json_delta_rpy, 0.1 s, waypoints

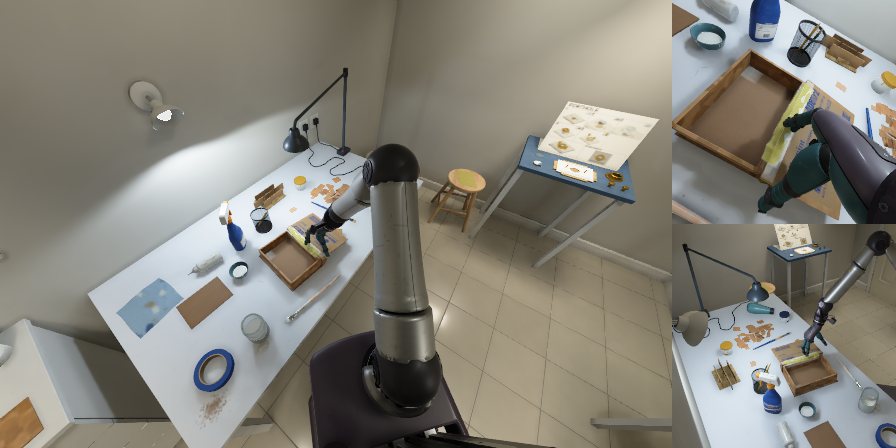R 551 104 90, -28 5 -96, 79 58 -20, 96, tips 15 -13 123, 24 105 124, 6 107 125, -10 40 66, -22 39 59. Base. Camera 19 138 848, 64 -14 -76, -21 -98 0

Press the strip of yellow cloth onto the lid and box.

{"arm": {"position": {"x": 6.9, "y": 4.9, "z": -8.1}, "rotation": {"roll": -0.4, "pitch": -0.1, "yaw": 0.1}, "thumb": {"thumb_x": 0.0, "thumb_y": -0.1, "thumb_z": 0.3}, "index": {"index_x": 0.0, "index_y": 0.4, "index_z": 0.1}, "middle": {"middle_x": -0.1, "middle_y": -0.9, "middle_z": 0.0}, "ring": {"ring_x": -0.1, "ring_y": 0.2, "ring_z": -0.1}, "little": {"little_x": 0.2, "little_y": 0.0, "little_z": 0.1}}}
